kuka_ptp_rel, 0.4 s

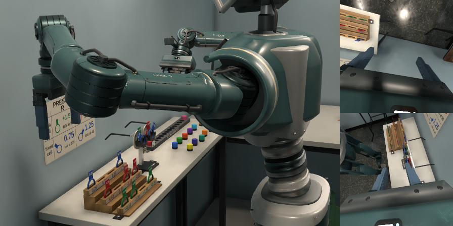R joints 90 83 -87 101 -46 79 -75, 402 -310 246, 1 71 -71, 100 0 1, 45. L joints 114 63 -96 109 -75 101 -133, 411 296 294, 0 0 -100, 0 100 0, 110. Torso joints 451. Base. Camera -221 1181 614, 37 -89 -27, -92 -38 -2

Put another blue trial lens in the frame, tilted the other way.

R: PTP_REL {A1 0.86, A2 0.99, A3 1.13, A4 0.84, A5 0.35, A6 1.48, A7 1.25}
